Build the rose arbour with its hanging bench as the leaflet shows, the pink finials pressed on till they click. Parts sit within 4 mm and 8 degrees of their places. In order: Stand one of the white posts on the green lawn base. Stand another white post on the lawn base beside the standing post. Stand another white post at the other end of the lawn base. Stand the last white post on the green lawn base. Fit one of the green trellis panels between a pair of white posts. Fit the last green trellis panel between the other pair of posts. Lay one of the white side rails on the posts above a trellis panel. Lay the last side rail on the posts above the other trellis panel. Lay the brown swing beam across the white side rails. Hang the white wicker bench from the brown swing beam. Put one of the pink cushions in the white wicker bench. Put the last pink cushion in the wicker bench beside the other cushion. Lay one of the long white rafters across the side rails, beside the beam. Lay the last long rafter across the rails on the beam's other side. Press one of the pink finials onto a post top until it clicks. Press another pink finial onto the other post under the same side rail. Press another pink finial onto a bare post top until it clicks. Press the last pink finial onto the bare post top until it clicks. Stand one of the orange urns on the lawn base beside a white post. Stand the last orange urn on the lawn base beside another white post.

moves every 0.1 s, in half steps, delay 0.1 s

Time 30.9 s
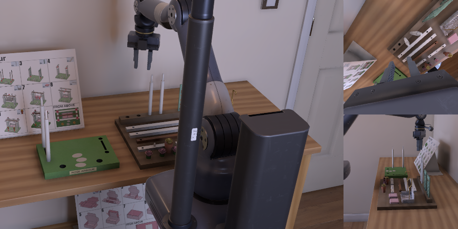C529 R495698681500600499599500487036e525618605

R528518514500504500500
R511514504
hold
hold
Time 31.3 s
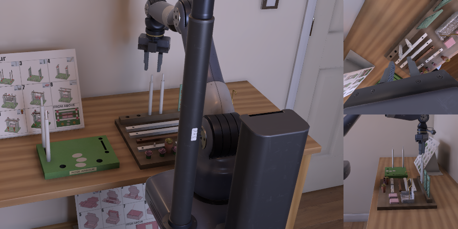C529 R500702684500600499599500484036e526620607

hold
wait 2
R500498498
hold
hold
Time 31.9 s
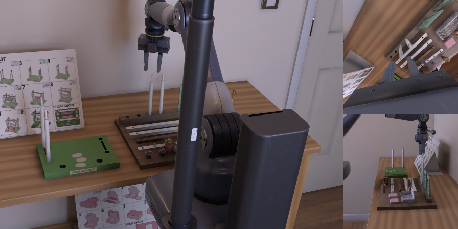C529 R500702684500600499599500484036e526620606

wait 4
R502514500
R502534500
R502554500
R502566500
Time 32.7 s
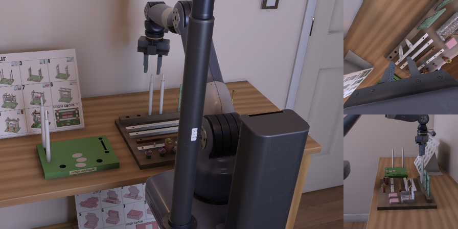C529 R500707684500600499599500484036e525622608

R502566500
R502554500
R502540500
R502528498
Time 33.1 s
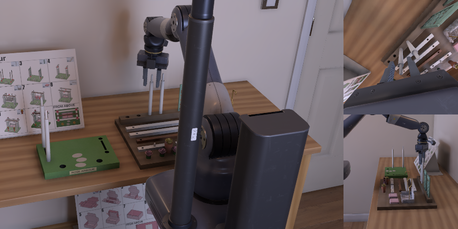C529 R500720684500600499599500484036e524627611

R502514498
hold
hold
R502498500502500500473
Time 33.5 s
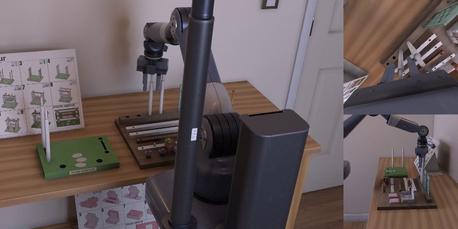C529 R500723684500600499599500484036e524627612

hold
hold
hold
hold
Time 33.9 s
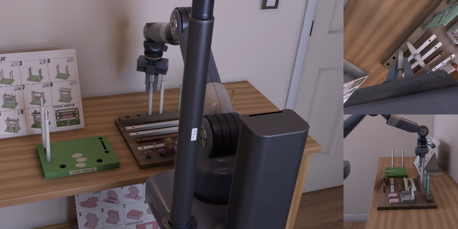C529 R500723684500600500599500484013e524627611

hold
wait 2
R502476498
R502450498
R502430498
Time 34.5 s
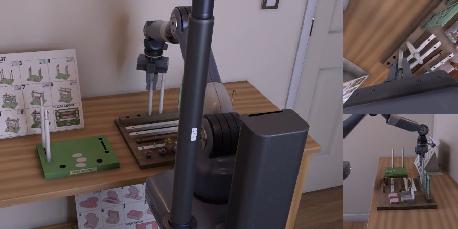C529 R500718684500600500599500484013e525625610

R499424494498498500500
R491438479498492500500
R481462459500486500500
R467482434500482500500
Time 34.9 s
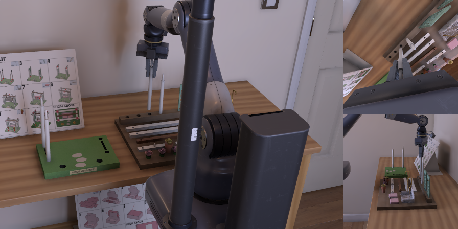C529 R498706680500600499599500490013e525618605

R457496417500480500500
R453506410500480500500
R453510408500480500500
R453510408500480500500
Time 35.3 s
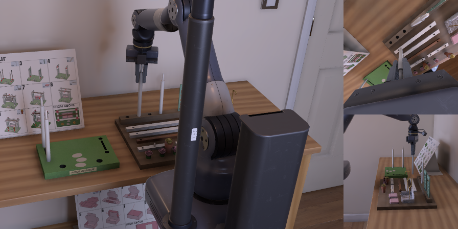C529 R487706662500600500600500505013e521609593

R453510408500478500500
R455510410500480500500
R456510411500480500500
R453508410498480500500
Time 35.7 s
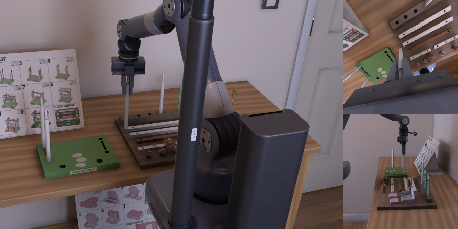C529 R478708645501600501598499518013e518604585

R453510410498480502500
R457516417500482502500
R464520428500484500500
R475524452498490500500
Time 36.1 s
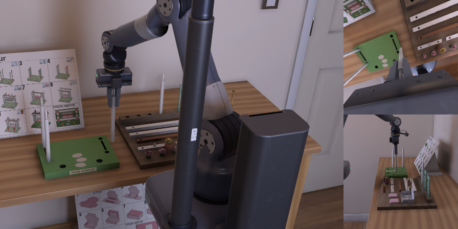C529 R468712627500600501595499532013e515601577

R488524474498494500500
R498514490
hold
hold
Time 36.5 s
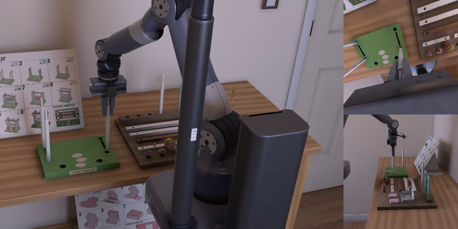C529 R465716622500600500593500536013e512602575

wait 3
R502498502
hold
hold
R504500499
hold
hold
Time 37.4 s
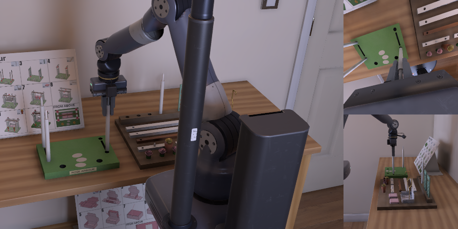C529 R465716622500600500593500536013e512602576

R502498500
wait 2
R502502498
R502506498
R502510498
R502514500
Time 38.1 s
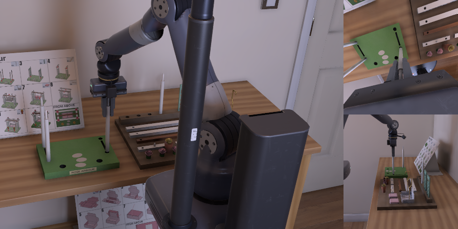C529 R465717622500600500593500536013e511602576

R502520500
R502524500
R504530499
R503532497500500500500
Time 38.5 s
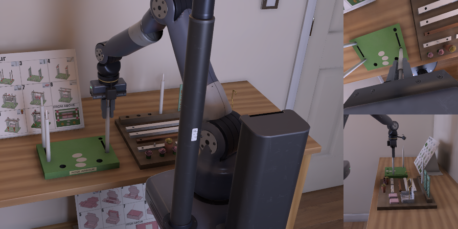C529 R465719622500600501593500536014e510603577

hold
hold
hold
R503506497
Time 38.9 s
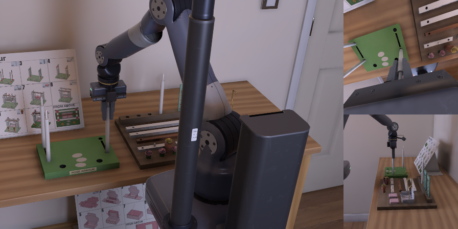C529 R465720622500600501593500536013e510603577

R505494497
R503484497
R502476500
R502482500
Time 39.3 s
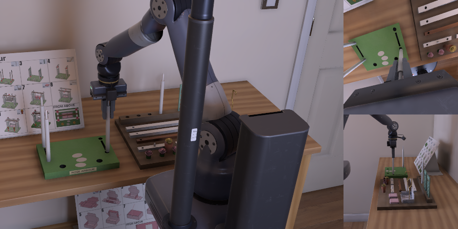C529 R465718622500600500593500536013e511603576

hold
hold
hold
hold
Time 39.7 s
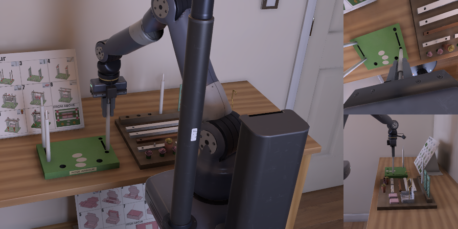C529 R465717622500600500593500536013e511602576

hold
hold
R500506500
R498514502
R500516502
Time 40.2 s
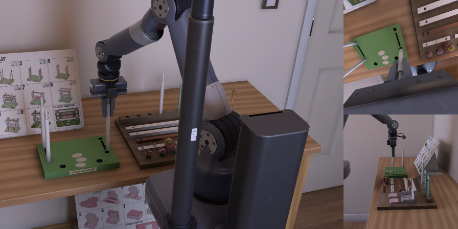C529 R465718622500600500593500536013e511603576

R502516500
R504520499
R502522500
R502526500
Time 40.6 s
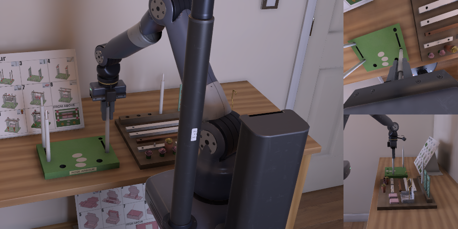C529 R465720622500600500593500536013e510604577

R503530497
hold
hold
hold
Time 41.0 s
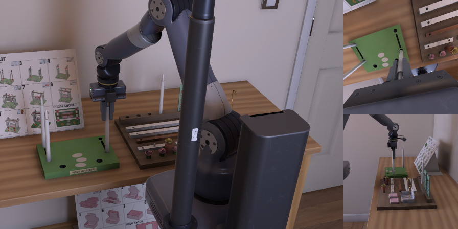C529 R465721623500600501593500536014e509604578

hold
R503508495
R505498495
R505486495
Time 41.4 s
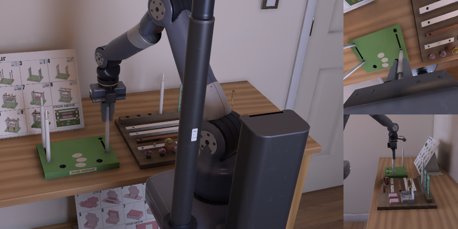C529 R465722623500600501593500536013e509604578

R503478497
R502480500
R502492500
hold
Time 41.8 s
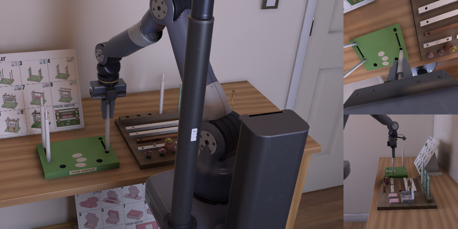C529 R465718622500600500593500536013e511603576

hold
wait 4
R502502500502500502500
R502506500505500503500
R502508500507500505500
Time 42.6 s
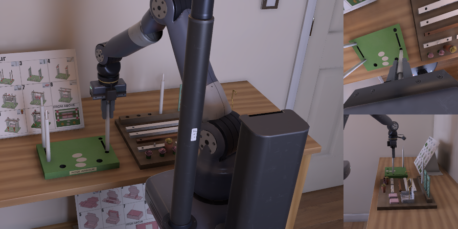C529 R465719622500600501593500536013e511603576

R504506499
R504504499502500502500
hold
hold
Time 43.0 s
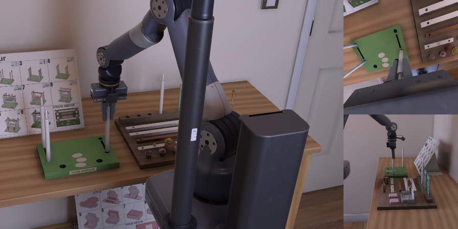C529 R465720622498600504593500536013e511603576

R502498500
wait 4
R502500500
R502502502
R502506502
R502508500
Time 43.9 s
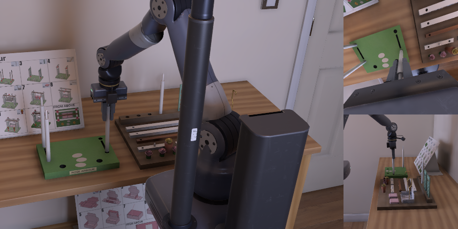C529 R465721622498600504593500536013e510603576

R502508498
R502508500
R502506500
hold
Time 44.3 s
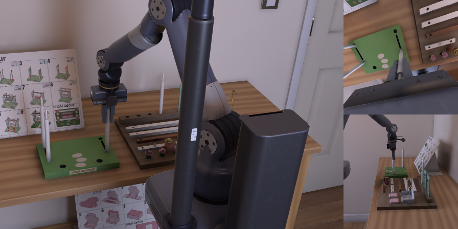C529 R465723622498600504593500536013e510604577

hold
hold
R502506500
R502514500
R502516500
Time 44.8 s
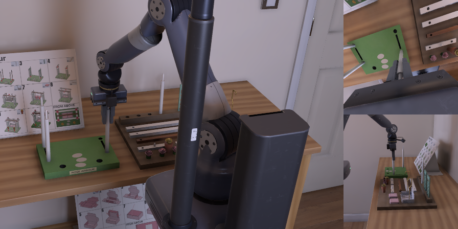C529 R465724622498600504593500536013e509604577

R502512500
hold
hold
hold
hold
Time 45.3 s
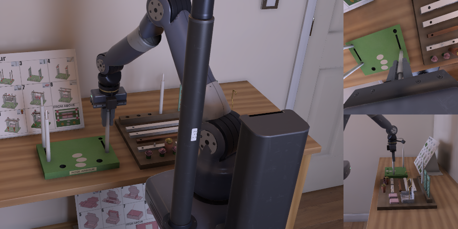C529 R465726622498600504593500536013e508605578

R504500499
hold
R502500500502500500517
hold
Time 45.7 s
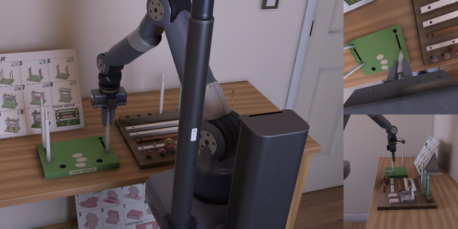C529 R465726622498600505593501536013e508605578

R502500500500500500500
hold
hold
hold
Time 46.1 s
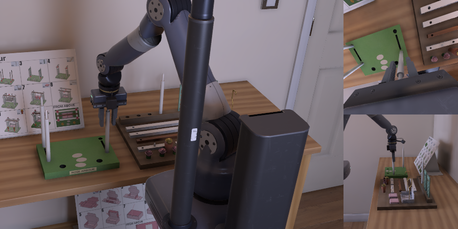C529 R465726622498600505593500536030e508605578

R502498500
R503486497
R503472497
R503450495
R503432495
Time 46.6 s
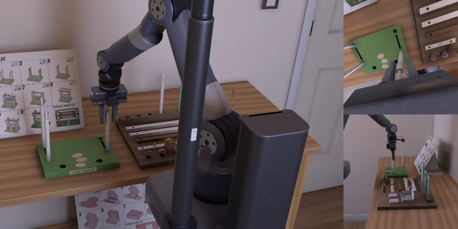C529 R465720622498600505593500536030e511602576

R505424495
R508422498
R518424516
R531432538498500498506
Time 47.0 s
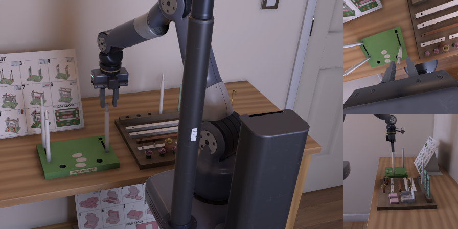C529 R467703623498600505593500536030e518596570

R547454563
R557472584498500498500
R564488592
R564494596498500498500
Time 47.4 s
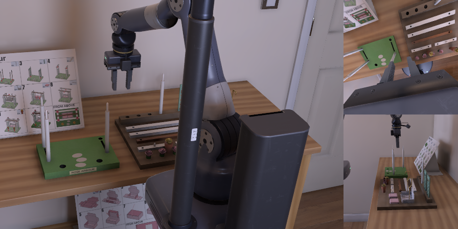C529 R478697639499600503593500536036e523598576

R564498596
R564500594
R564500592500500498500
R562500593
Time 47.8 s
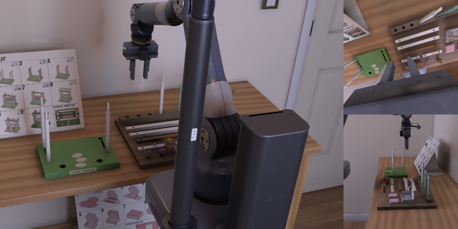C529 R492696660499600501593500536036e525603588

R562502597500500498500
R561502591
R560506587500500500500
R555510580500500500500
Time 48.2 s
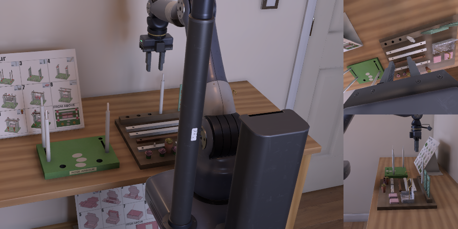C529 R505698680500600500593500536036e529614602

R537518555500500498500
R521522530
R508514510
hold
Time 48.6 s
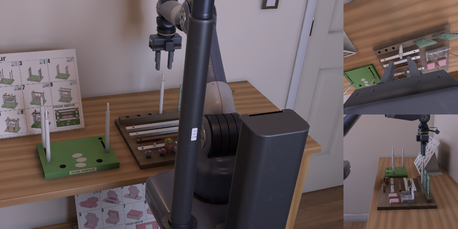C529 R510702689500600499593500536036e531621609

hold
hold
hold
hold
R500498498
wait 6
R502516498
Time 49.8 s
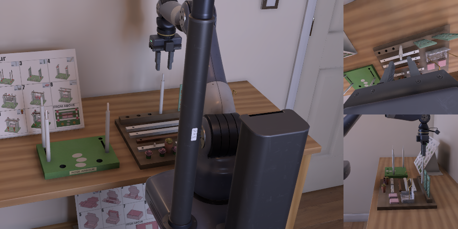C529 R510702689500600500593500536036e531621609

R502534498498500500500
R502556498
R502566500
R502564498
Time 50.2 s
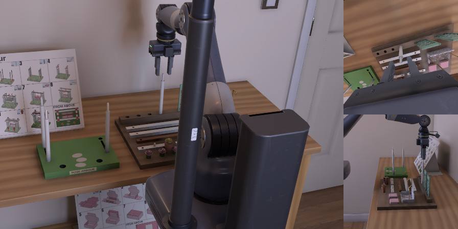C529 R510709688500600499593500536036e530623610

R502554500
R502542500
R502528498
R502512498
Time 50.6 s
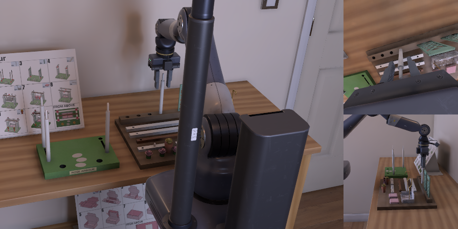C529 R510722688500600499593500536036e529628614

hold
hold
R502498500500500500473
hold
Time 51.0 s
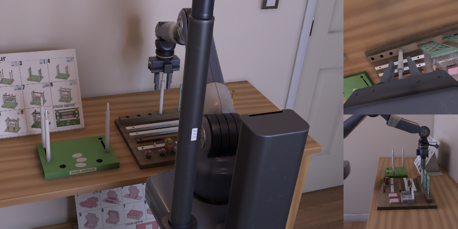C529 R510723688500600499593500536035e529628614

hold
hold
hold
hold
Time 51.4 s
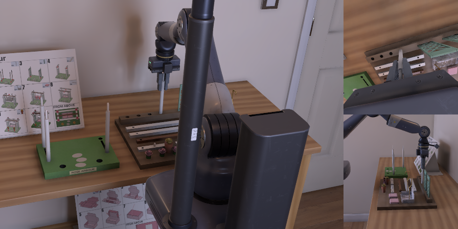C529 R511723688500600499593500536013e530628614

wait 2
R500476498
R500452498
R502430498
R499424494
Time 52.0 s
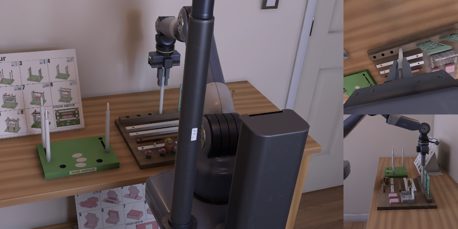C529 R510714688500600499593500536013e530625612

R486438483
R469460470
R448484452
R433496439
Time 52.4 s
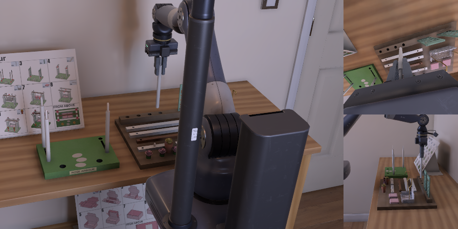C529 R504705683500600499593500536013e528618606

R428504432
R425508431
R428510434
R426510434498500502500
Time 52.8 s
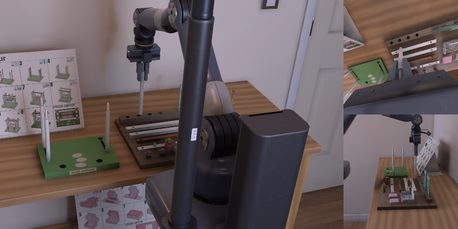C529 R487707669501600499593500536013e520613598

R425508431
R427508430
R428510432
R428510436
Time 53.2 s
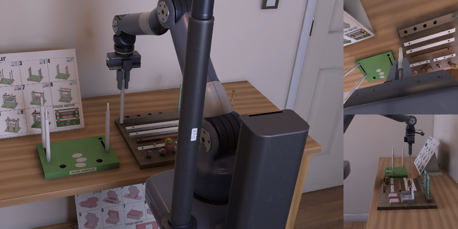C529 R471709654500600499593500536013e513611591

R434514441
R445520447
R463524463
R482522482
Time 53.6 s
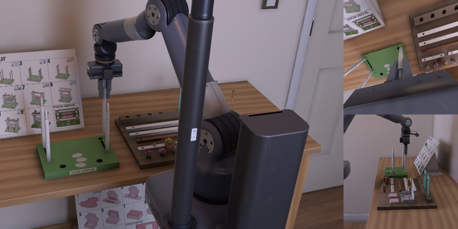C529 R459713644500600499593500536013e508612588

R494512493
hold
R502498500
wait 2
R504498499
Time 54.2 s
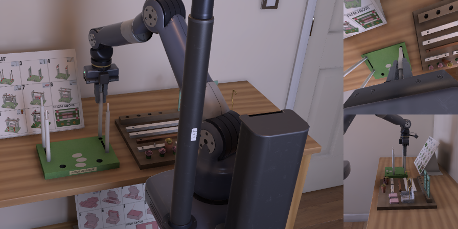C529 R457715642500600499593500536013e506613588

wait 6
R504498499
hold
hold
hold
R504502501
R505508503
R505512503
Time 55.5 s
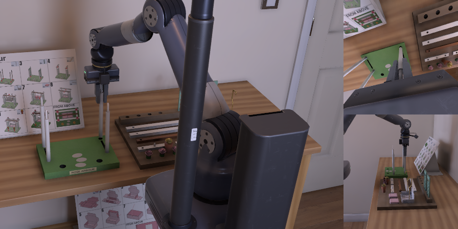C529 R457716643500600499593500536013e506613588

R502514502
R502518500
R502520498
R503518497
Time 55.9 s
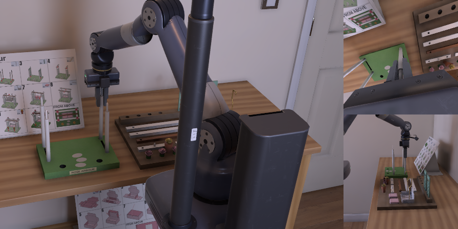C529 R457720643500600498593501536013e505614589

R504512499
hold
R502500500
hold
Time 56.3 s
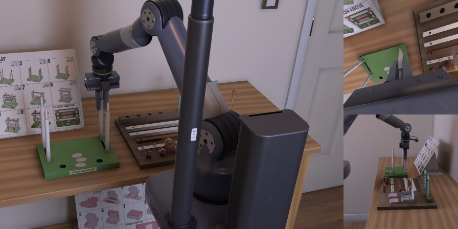C529 R458722643500600498593501536013e504616590

hold
R502498500502500500517
hold
hold
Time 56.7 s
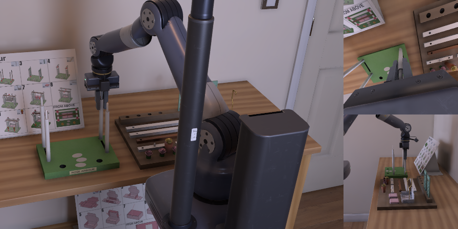C529 R457722643500600499593500536017e504616590

hold
hold
hold
hold
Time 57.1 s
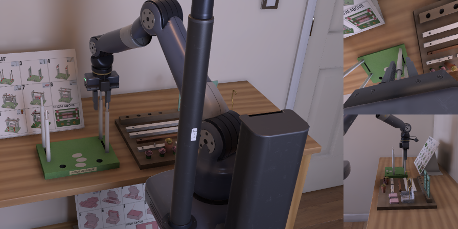C529 R457722643500600499593500536030e504616590

hold
hold
R503470497
R503442497
